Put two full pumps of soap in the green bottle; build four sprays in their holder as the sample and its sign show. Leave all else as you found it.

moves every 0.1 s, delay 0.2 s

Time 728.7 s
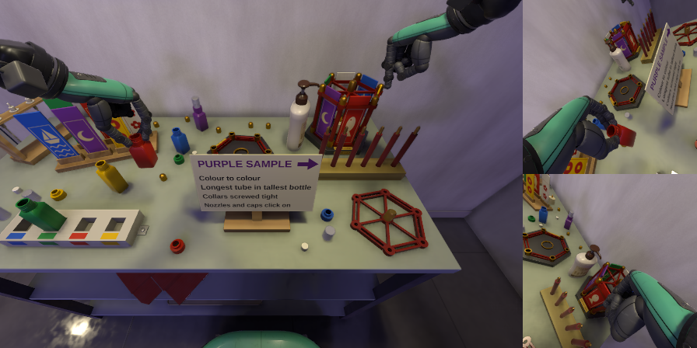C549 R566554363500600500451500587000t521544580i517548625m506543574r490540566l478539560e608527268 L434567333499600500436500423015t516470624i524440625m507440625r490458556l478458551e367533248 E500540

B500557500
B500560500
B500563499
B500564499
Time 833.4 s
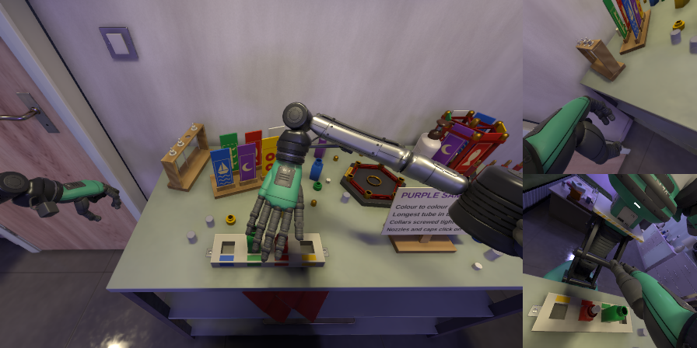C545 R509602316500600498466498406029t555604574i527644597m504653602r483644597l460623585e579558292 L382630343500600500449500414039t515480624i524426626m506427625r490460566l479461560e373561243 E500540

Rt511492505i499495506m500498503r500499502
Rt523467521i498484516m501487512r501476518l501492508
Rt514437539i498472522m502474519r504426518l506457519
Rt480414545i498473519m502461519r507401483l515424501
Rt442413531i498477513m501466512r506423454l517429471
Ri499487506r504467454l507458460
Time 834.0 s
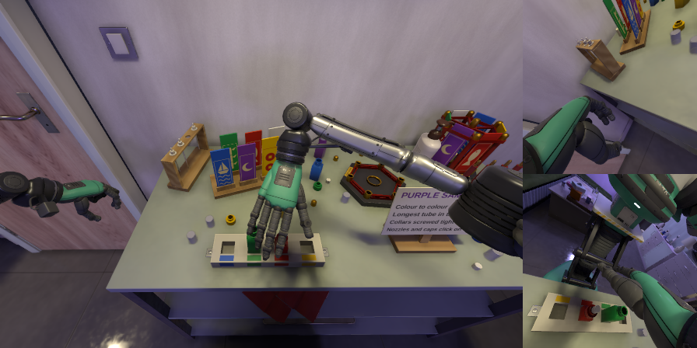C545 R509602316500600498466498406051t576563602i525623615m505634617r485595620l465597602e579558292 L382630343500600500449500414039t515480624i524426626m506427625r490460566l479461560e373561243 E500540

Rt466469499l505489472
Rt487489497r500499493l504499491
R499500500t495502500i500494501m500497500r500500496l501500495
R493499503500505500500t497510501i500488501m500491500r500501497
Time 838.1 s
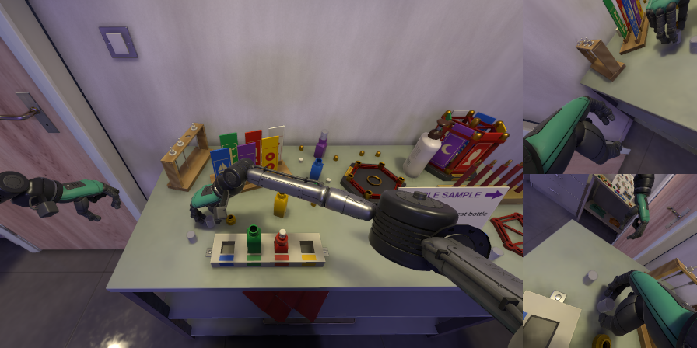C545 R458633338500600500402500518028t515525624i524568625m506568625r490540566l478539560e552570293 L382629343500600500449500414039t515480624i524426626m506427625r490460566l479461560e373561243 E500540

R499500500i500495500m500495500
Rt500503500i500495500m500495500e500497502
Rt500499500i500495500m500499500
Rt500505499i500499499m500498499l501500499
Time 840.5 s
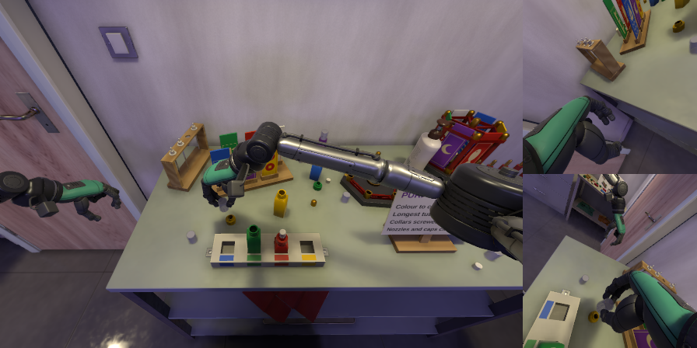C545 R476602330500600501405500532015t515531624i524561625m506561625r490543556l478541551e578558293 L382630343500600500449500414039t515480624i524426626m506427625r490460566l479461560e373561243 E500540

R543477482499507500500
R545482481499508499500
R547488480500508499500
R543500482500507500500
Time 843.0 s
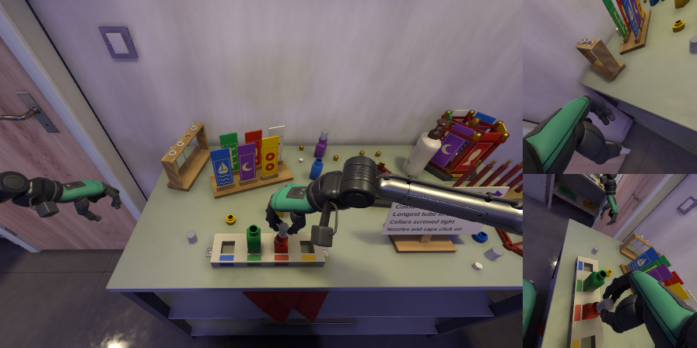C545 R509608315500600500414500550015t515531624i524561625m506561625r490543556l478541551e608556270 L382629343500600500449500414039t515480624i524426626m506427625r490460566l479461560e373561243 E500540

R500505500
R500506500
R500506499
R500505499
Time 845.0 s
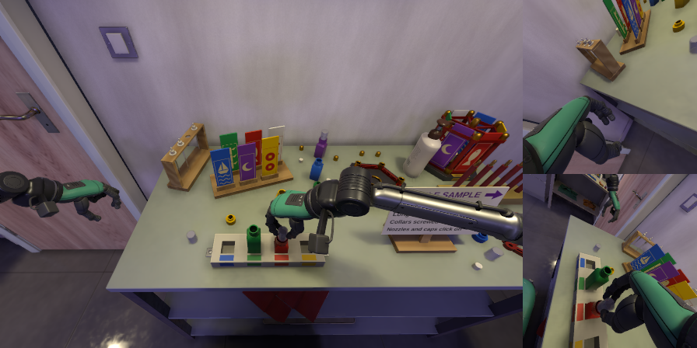C545 R509613315500600500414500551015t516531624i524561625m506561625r490543556l478541551e607558269 L382629343500600500449500414039t515480624i524426626m506427625r490460566l479461560e373561243 E500540

R500500500500504500500t500499500i500502500m500502500
R500495500t500498500i500502500m500502500
R500488500t500496500i500504500m500504500
R500484500t500493500i500508500m500508500r500498504l500500503
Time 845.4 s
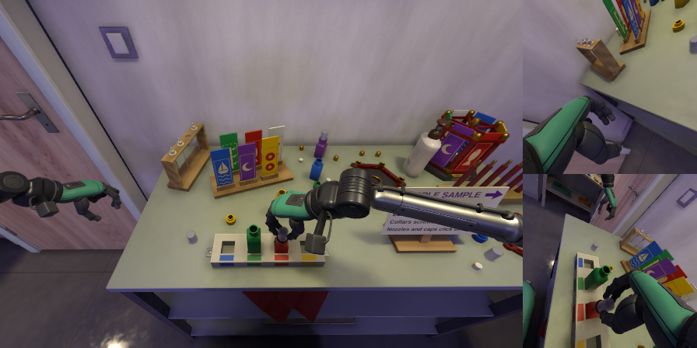C545 R509612315500600499416500555020t515528624i524564625m506563625r490543556l478541551e607558269 L382629343500600500449500414039t515480624i524426626m506427625r490460566l479461560e373561243 E500540

R500484500t500495500r500499504l500499503
R500488500r500498507l501498506
Rr500500504l500499504
Rr500500504l500500503
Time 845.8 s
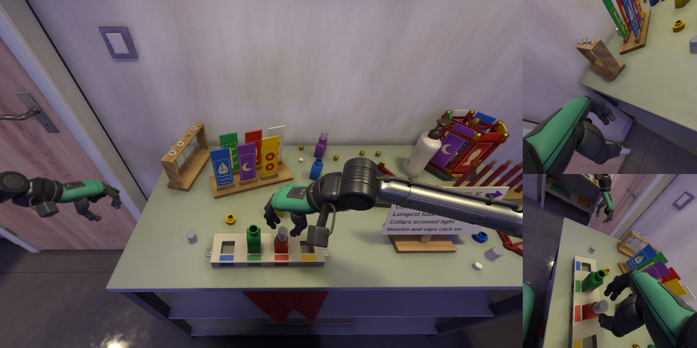C545 R509606315500600500416500555033t515523624i524571625m506571625r490541560l478540554e608556270 L382629343500600500449500414039t515480624i524426626m506427625r490460566l479461560e373561243 E500540

Rr500500502l500500502
Rt500501500i500499500r500499503l501499503
Rt500504500i500495500m500496500l501499502
R500500500500498500500
R500500500500497500500t500504500i500495500m500496500
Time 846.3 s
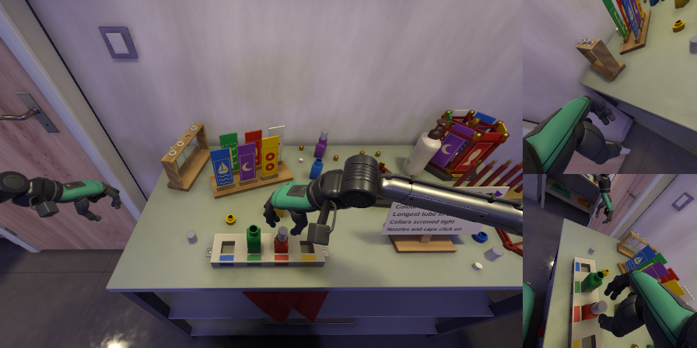C545 R509606315500600500416500555032t515523624i524570625m506570625r490540565l479539559e608556270 L382629343500600500449500414039t515480624i524426626m506427625r490460566l479461560e373561243 E500540

R500500500500497500500t500503500i500495500m500496500
R500500500500497500500t500503500i500495500m500496500
Rt500503500i500495500m500496500
R500499500500498500500t500503500i500495500m500496500
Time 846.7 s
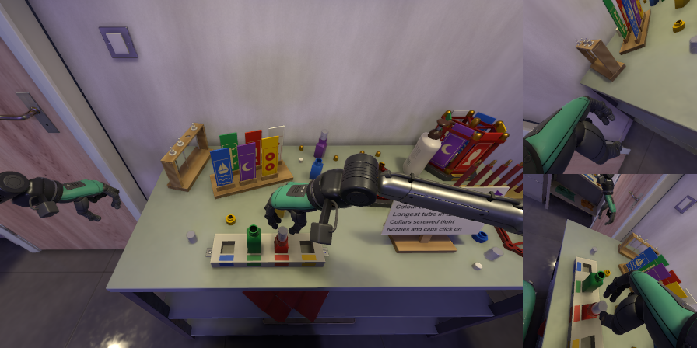C545 R509606315500600500414500551021t515528624i524563625m506565625r490540566l479539559e608556270 L382629343500600500449500414039t515480624i524426626m506427625r490460566l479461560e373561243 E500540

R500499500500497500500t499504500i500495500m500496500
R500500500500497500500i500495500m500496500
R500500500500497500500t500504500i500495500m500496500
R499501500500498498500t500504500i500494500m500495500
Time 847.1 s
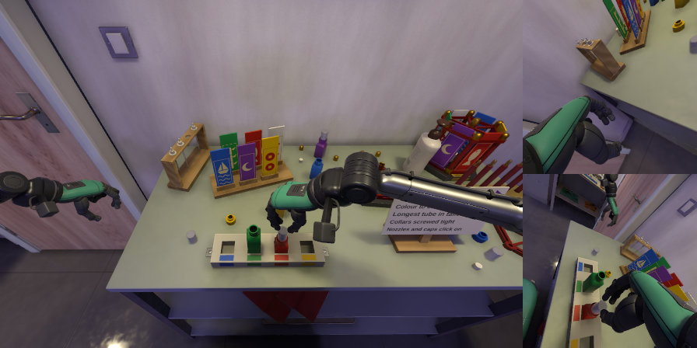C545 R509606315500600500412500548012t515532624i524558626m506560625r490540566l479539559e608556270 L382629343500600500449500414039t515480624i524426626m506427625r490460566l479461560e373561243 E500540

R498503500499499496500t500504500i500494500m500495500
R497505500498500496500t500504500m500495500
R498506501498500497500t500504500m500495500
R499506500499500498500t500504500
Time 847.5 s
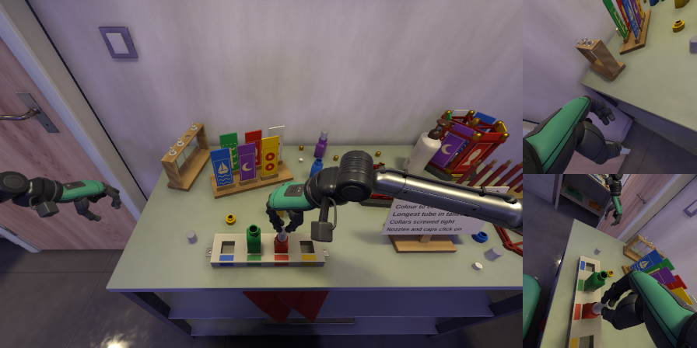C545 R508608315504600498411504546002t515536624i524551626m506554625r490540566l479539559e606557272 L382629343500600500449500414039t515480624i524426626m506427625r490460566l479461560e373561243 E500540

R501507500t500504500
R502509500t500504500
R502511499499500499500t500502499i500501500m500499500
R502514500t501508497i499498499m500496498r500500499l500500499
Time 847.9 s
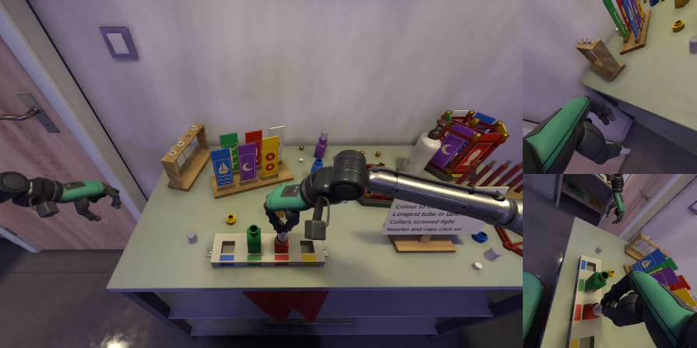C545 R507608316505600498411506546000t515539625i524549625m506551625r490540566l479539559e605557274 L382629343500600500449500414039t515480624i524426626m506427625r490460566l479461560e373561243 E500540

R502516500t501514495i498496498m500494497r500500497l501500497
R500500501500500500500t502516494i498495498m500494497
Rr500500497
Rr500500497l501500497
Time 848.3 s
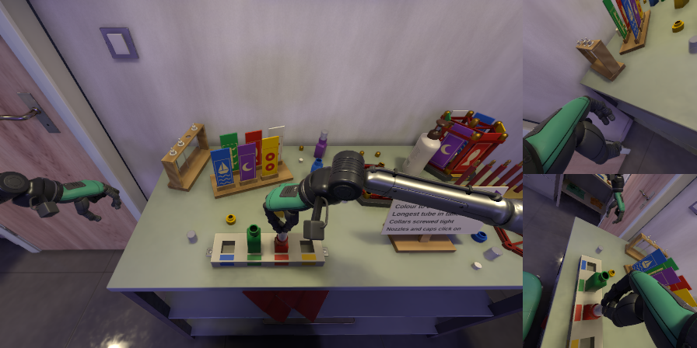C545 R507608315506600498411506546000t515541624i523548625m507548624r490540563l479539557e604557274 L382630343500600500449500414039t515480624i524426626m506427625r490460566l479461560e373561244 E500540

hold
Rr500500497
Rr500500497l500500498
Rl500500498
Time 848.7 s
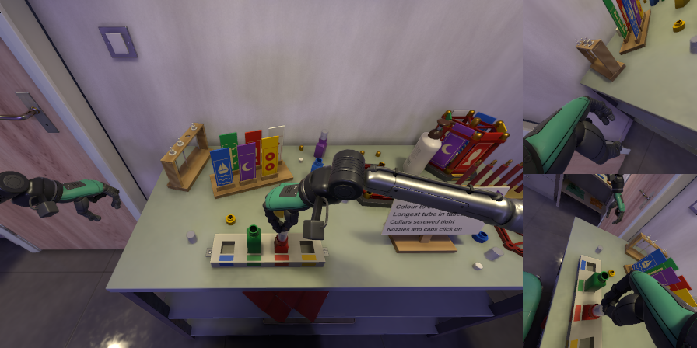C545 R507608315505600498411506546000t515541624i523549625m507548624r490540560l480539554e604557274 L382629343500600500449500414039t515480624i524426626m506427625r490460566l479461560e373561243 E500540

R501500501
R502493504500501500500t501507497i500499499m499500499l500500501
R505484509500503500500t500492500i502514502m500512501r500500503
R512486521500506501500t500481501i503520501m500523502r500499504l500500504
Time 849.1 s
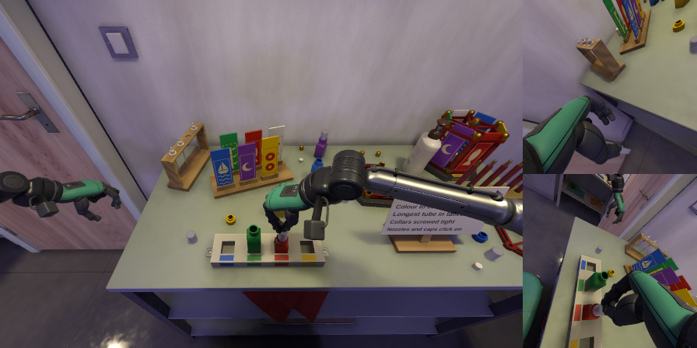C545 R507607316505600498412506546000t515541624i523549625m507549624r491540558l479539553e604557274 L382629343500600500449500414039t515480624i524426626m506427625r490460566l479461560e373561243 E500540

R520495535500510501500t500479501i501521500m500522501r499502506l500500504
R524501544500513501500i499514499m499515500r499501505
R525502546501514501500l500500502
R525502545501514501500m500502500l500500502
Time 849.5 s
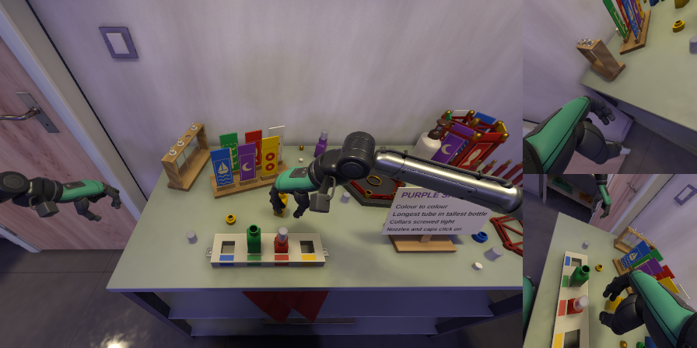C545 R513604327504600497417505556030t515524624i525569626m507570625r490540563l479539557e605555274 L382629343500600500449500414039t515480624i524426626m506427625r490460566l479461560e373561243 E500540

R525502545501514500500e496497506
R524502545501514500500r500500501e494497508
R525502545502513501500e492499509
R525503545502513501500
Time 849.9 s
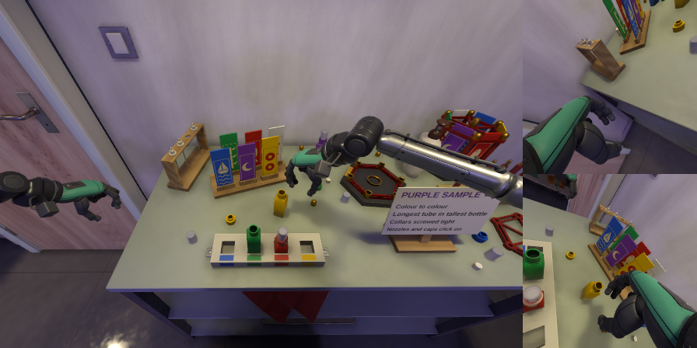C545 R524605346503600497430504572038t515520624i524573625m506574625r490541566l478539559e604555275 L382629343500600500449500414039t515480624i524426626m506427625r490460566l479461560e373561243 E500540

R525502545501514500500
R524502545501514500500
R524503545502514500500
R524503544502513500500
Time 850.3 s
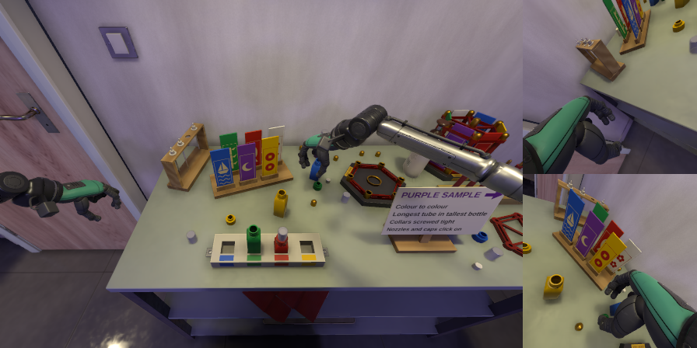C545 R536606368501600498448502585039t515520624i524573625m506574625r490541566l478539559e598555281 L382629343500600500449500414039t515480624i524426626m506427625r490460566l479461560e373561243 E500540

R523503542502513500500
R517507531501510500500
R510513517501506500500
R504511507
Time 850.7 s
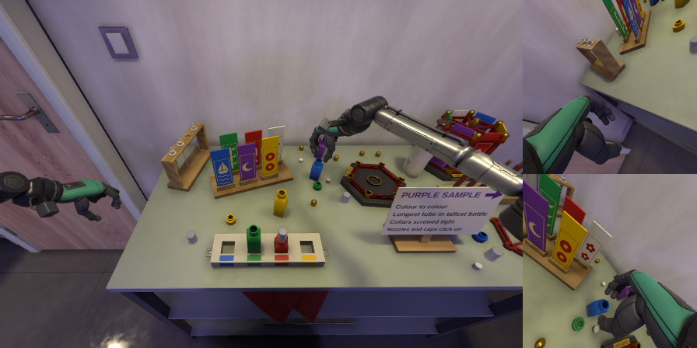C545 R545608386500600499464501593039t515520624i523573625m506574625r490541566l478539559e590556287 L382630343500600500449500414039t515480624i524426626m506427625r490460566l479461560e373561243 E500540

R501505502
hold
hold
R497508500
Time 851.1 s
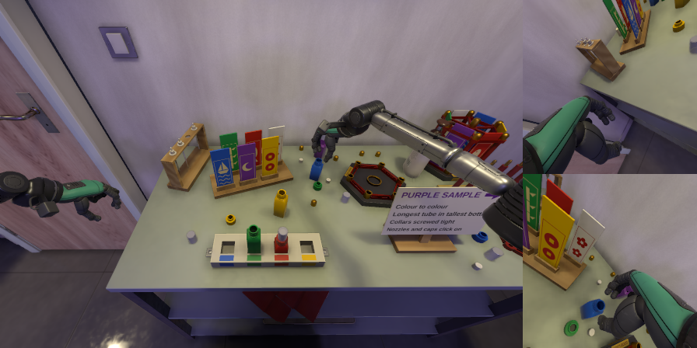C545 R546611388500600500466500594039t515520624i523573625m506574625r490541566l478539559e588557288 L382629343500600500449500414039t515480624i524426626m506427625r490460566l479461560e373561243 E500540

R496516501t500504500i500498500m500498500r500500499
R497519501t500502500r500499500e495504501
R499515500t500503500
R499508500501500500500t500508499i500496499m500496499r500500498l501500499
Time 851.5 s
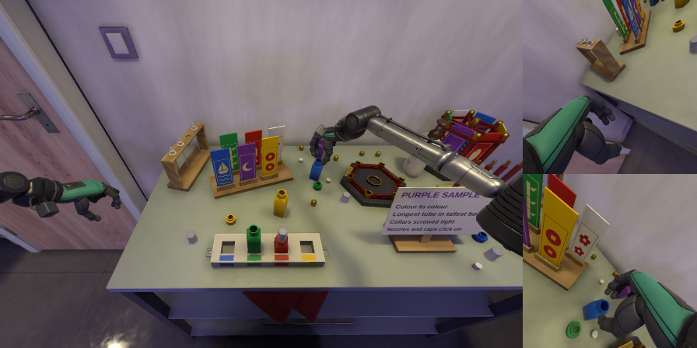C545 R545617388500600500466500594035t515522624i523572625m506572625r490540566l478539559e587558288 L382630343500600500449500414039t515480624i524426626m506427625r490460566l479461560e373561243 E500540

Rt500502500i500499500m500499500r500501500l501500500
Rt500506499i500497499m500497499r500501499l501500499
Rt500496501i500501501m500501501r500500501l500500501
Rt500500501i500499501m500499501
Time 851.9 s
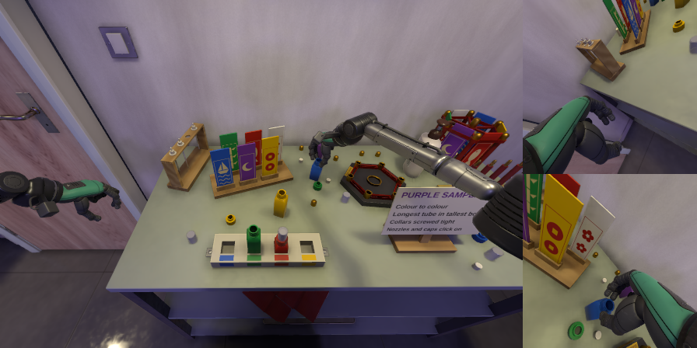C545 R545619388500600500466500594029t515526624i524570625m506570625r490540566l479539559e586559288 L382629343500600500449500414039t515480624i524426626m506427625r490460566l479461560e373561243 E500540

R501499500t500502501i500497501m500497501
Ri500495500m500495500
R501499500t500505500i500494500m500494500
Rt499505500i500494500m500495500
Rt499505500i500494500m500495500
Rt500500499i500493500m500499500
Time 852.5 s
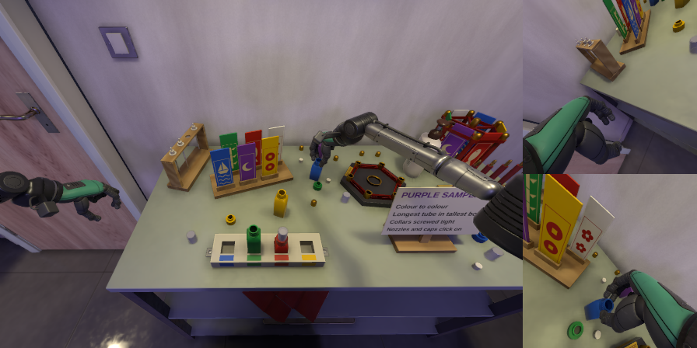C545 R545619388500600500466500594020t516530625i524564626m506565626r490540566l478539559e586559288 L382629343500600500449500414039t515480624i524426626m506427625r490460566l479461560e373561243 E500540

R500500500t501505499i500497499m500498499
Rt501512497i499496498m500495498r500500498l501500498
R500498500t502516496i499496498m500494498r500500497
R499488499i499495498l501501497
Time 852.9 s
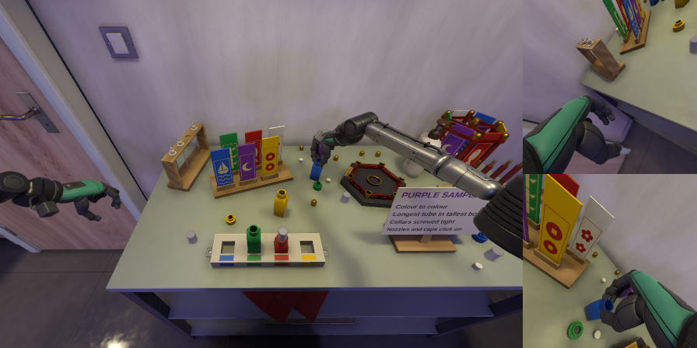C545 R545618388500600500466500594017t515529625i524560626m506563626r490540566l478539559e586559288 L382629343500600500449500414039t515480624i524426626m506427625r490460566l479461560e373561243 E500540

R495476498500499500500i499493498m499493497r500500497
R483470492500497500500i499492498m499492497r500500497l501500497
R470470485500494500500t501514496l500500498
R463471482500493500500r500500497l500500498
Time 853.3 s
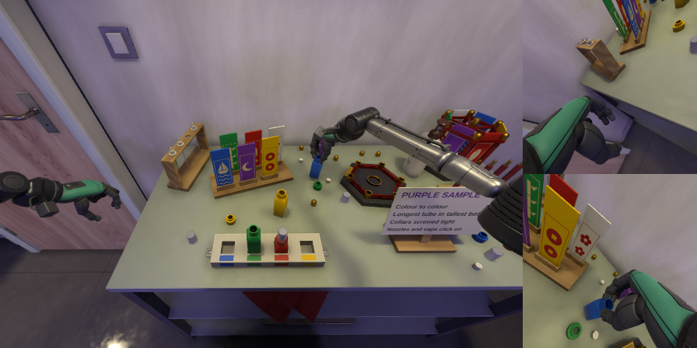C545 R544614388500600500465500594015t515532625i524562626m507563626r490540563l479540557e587557288 L382629343500600500449500414039t515480624i524426626m506427625r490460566l479461560e373561243 E500540

R461471481500493500500t502516495i498492497m500492497l500500498
R461473478499493500500t502518494i498491497r500501497l500501498e499490504
R461476476499492500500m500491497l500501498e498490504
R461480473500492500500m500491496r500501498
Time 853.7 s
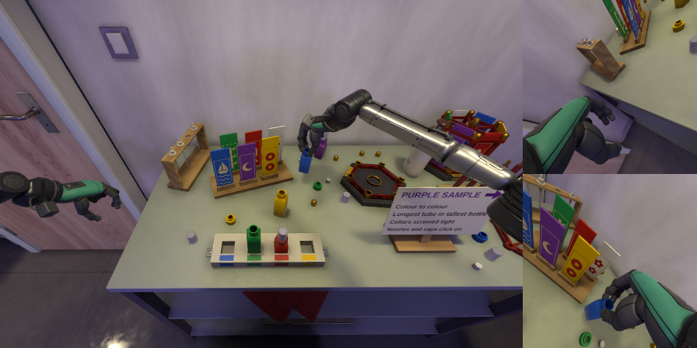C545 R528600379500600501456499590015t515532625i524561626m506562625r490540559l479540553e588553289 L382629343500600500449500414039t515480624i524426626m506427625r490460566l479461560e373561243 E500540

R460484470500492501500r500501498l500501499
R462488467499493501500
R463491465499493500500
R463494464500493500500r499501499l500501499
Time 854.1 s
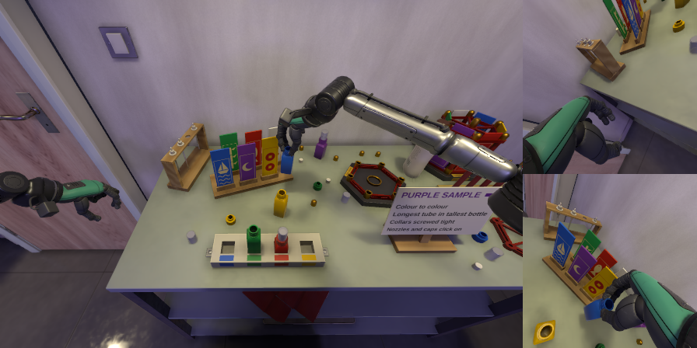C545 R511592367500600501446499584014t515532625i524561626m507562625r490541557l478541552e587552290 L382630343500600500449500414039t515480624i524426626m506427625r490460566l479461560e373561243 E500540

R464496463500492500500
R465499462499492500500e493500504
R467502461499493500500
R469507459500493500500
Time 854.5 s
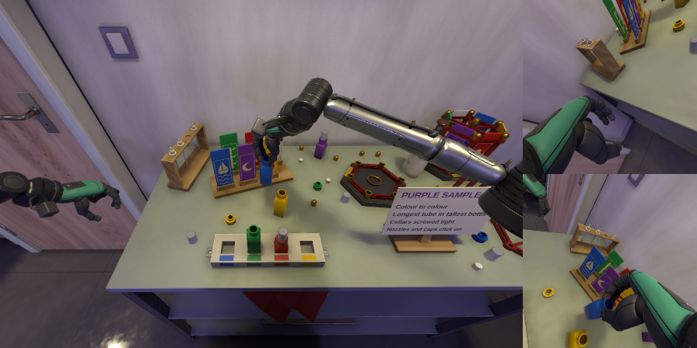C545 R497590353500600501438500578014t515532625i524561626m507562625r490542556l478542551e585552291 L382630343500600500449500414039t515480624i524426626m506427625r490460566l479461560e373561243 E500540

R472512458500492500500
R475517458500492500500
R478520458499493500500
R480521459499493500500e494511499
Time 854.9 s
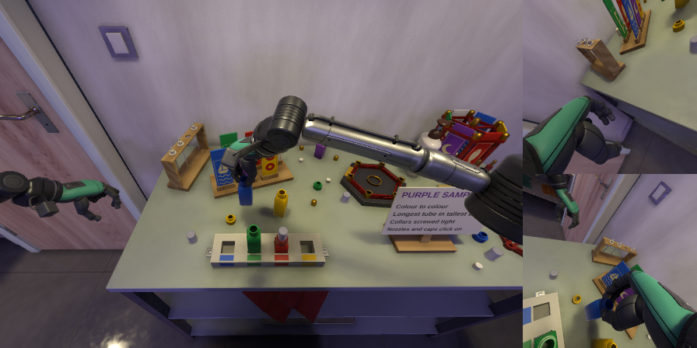C545 R483594334500600501429500570014t515532625i524561626m507562625r489542556l478542551e581556292 L382629343500600500449500414039t515480624i524426626m506427625r490460566l479461560e373561243 E500540

R482522462500493501500e493511498
R488522474500495501500
R494520486
R498512495
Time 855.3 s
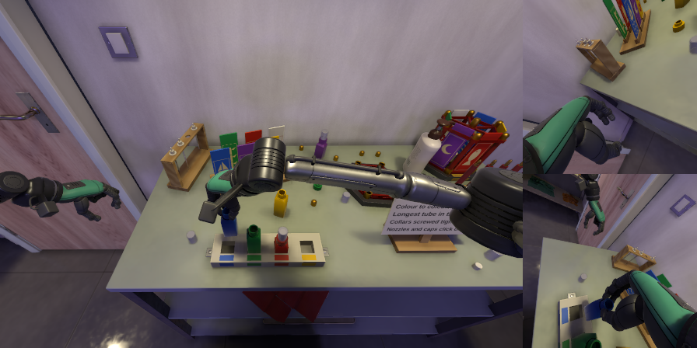C545 R474603317500600500422500562014t515532625i524561626m507562625r489542556l478542551e578561291 L382630343500600500449500414039t515480624i524426626m506427625r490460566l479461560e373561243 E500540

hold
R500500500
hold
hold
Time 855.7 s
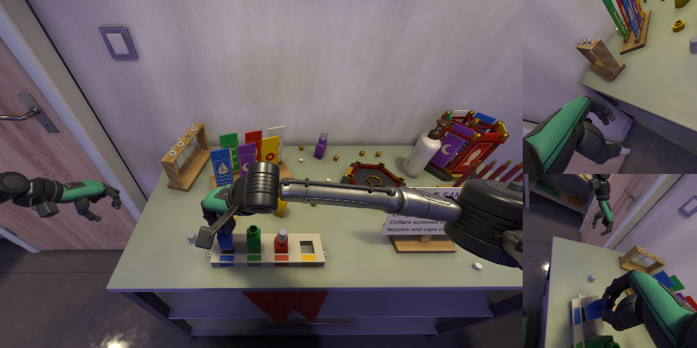C545 R473608315500600500421500562014t515532625i524561626m507562625r489542556l478542551e578563291 L382630343500600500449500414039t515480624i524426626m506427625r490460566l479461560e373561243 E500540

R500502500500503500500
R500504499500506499500
R500506499500507499500
R500506499500505500500
R501505499500503500500
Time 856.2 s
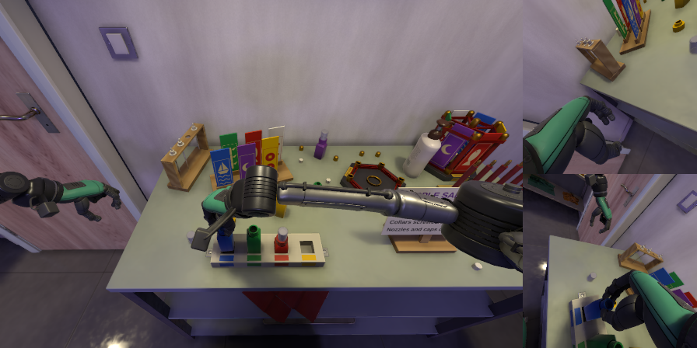C545 R473609315500600500426500567014t515532625i524561626m507562625r489542556l478542551e577564291 L382630343500600500449500414039t515480624i524426626m506427625r490460566l479461560e373561243 E500540

R501503500
R500503500
R500503500
R500503499
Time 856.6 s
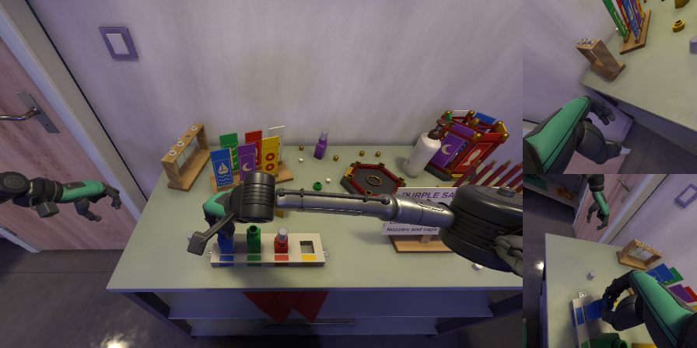C545 R473611315500600500428500569014t515532625i524561626m507562625r489542556l478542551e577565290 L382630343500600500449500414039t515480624i524426626m506427625r490460566l479461560e373561243 E500540

R501504500
R500506500t503518494i498490497r500501500
R500506500
R500505499
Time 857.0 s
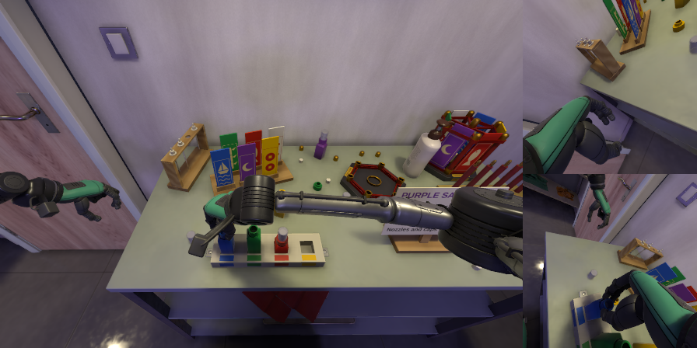C545 R474613315500600500428500569014t515532625i524561626m507562625r489542556l478542551e577566290 L382630343500600500449500414039t515480624i524426626m506427625r490460566l479461560e373561243 E500540

R500505500
R500505500
R500505500
R501506500
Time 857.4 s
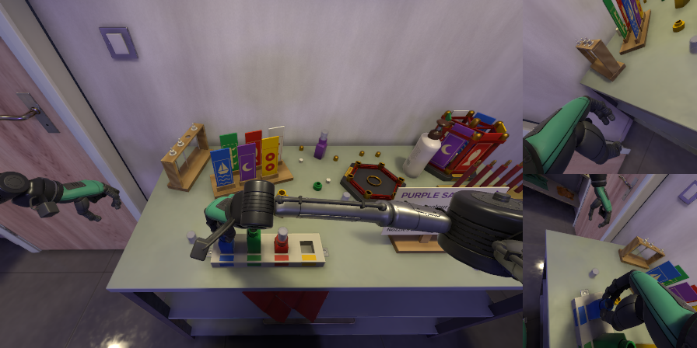C545 R473615315500600500428500569014t516532625i524561626m507562625r490543556l478542551e577567289 L382630343500600500449500414039t515480624i524426626m506427625r490460566l479461560e373561243 E500540

R501506500
R500506500
R500504500
R500499500i498490496m499493497
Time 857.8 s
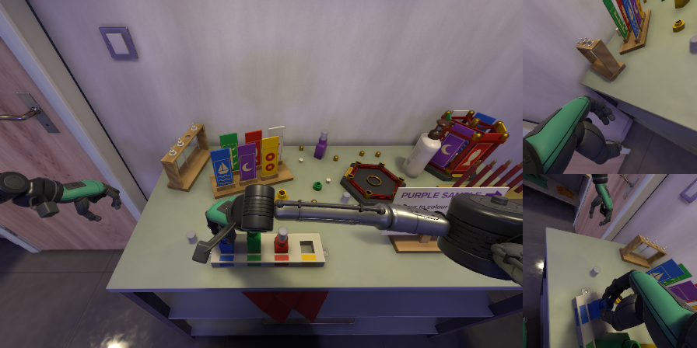C545 R473618315500600500428500569014t516532625i524561626m507562625r490543556l478542551e576568289 L382630343500600500449500414039t515480624i524426626m506427625r490460566l479461560e373561243 E500540

hold
R500500500
hold
hold
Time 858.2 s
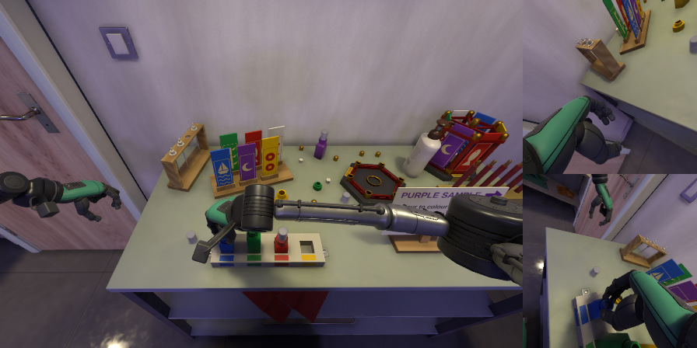C545 R474617315500600500428500569014t516532625i524560625m506562625r490543556l478542551e577568289 L382630343500600500449500414039t515480624i524426626m506427625r490460566l479461560e373561243 E500540

hold
R500499500t501513496i499493498m500495498 L506491505500495500500t500497500i500504500m500503500
Rt500504499i500498499m500498499 L512481511500490500500t500496500i500506500m500505500
R500498500t500499500i500501500m500501500 L518473516500486500500t500496500
Rt500499500i500501500m500501500 L521470519500483500500t500496500m500504500
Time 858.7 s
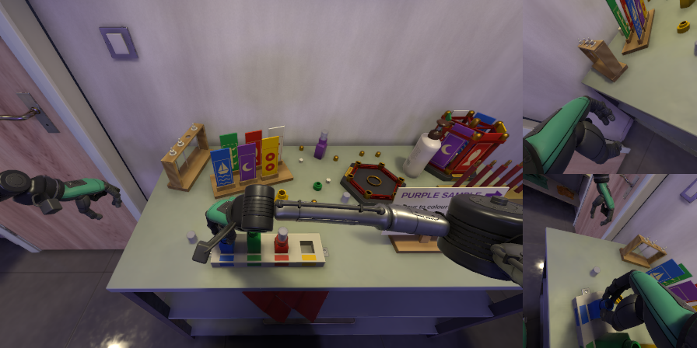C545 R474617315500600500428500569015t516531625i524561626m506562625r490543556l478542551e577568289 L385626345500600500455500411034t515478624i524430626m506429625r490460566l479461560e373559243 E500540

R500498500t500498500i500502500m500502500 L523469520500482500500t500499500i500502500m500501500
R500498500t500498500i500502500m500502500 L524470521500482499500t501494499i500504499m500503499r500500498l500499498
Rt500494500i499507500m500506500r500499502l500499501 L524472522500482499500t500501500i500501500m500501500r501500500l500499500
R500496500t500491500i499510500m500510500r500498504l500499502 L524473523501482500500t500497499i500502499m500502499r500500499
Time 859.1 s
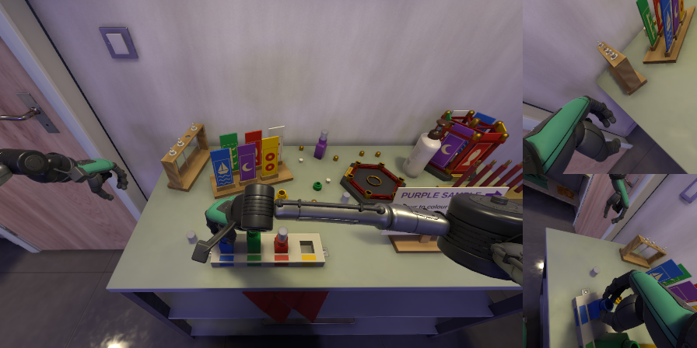C545 R474617315500600500428500569020t516529625i525563626m506564625r490543556l478542551e576568289 L394613354500600499479499402026t515474624i524434626m506432625r490460566l479461559e374559248 E500540

R500485500m500508500r501497505l501498506 L526474524501482500500t500501501i500498500m500499501r500500501l500500501
R502473500r500499506l501499503 L527475524500481500500
R511465501500502500500t499499500l501498505 L527476525500481500500
R522463503500503500500r500500504l501499504 L527477525500482500500
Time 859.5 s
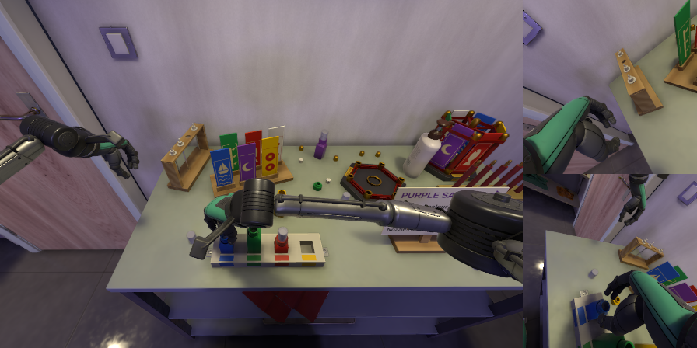C545 R474611315500600500428500569037t516520625i524573626m506573625r490540561l478540555e577566290 L405602364500600500506500400025t515474624i524434625m506433625r490460566l478460559e380564259 E500540

R536469505500504500500r500500502l501499503 L528480525500482500500
R546477507500505500500r500500502l500500502e540482485 L529483526500482500500
R552484508500506500500l500500501 L530487527500483500500
R553487508500506500500 L529492526500484501500
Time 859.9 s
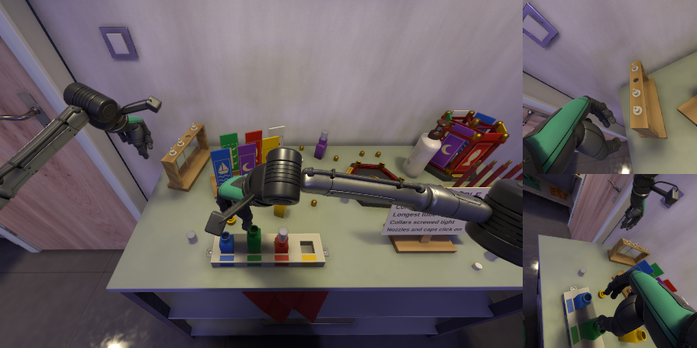C545 R488598317500600500432500573038t515520625i524573626m506574625r490540565l479539559e589559286 L417594375501600500533499406026t515474625i524433625m506433626r490460566l478460559e393567275 E500540

R553492507499505500500 L521502519500488501500
R554495508500505500500 L512509510501493500500
R554497508500505499500 L504508504501497500500
R553499508500505499500
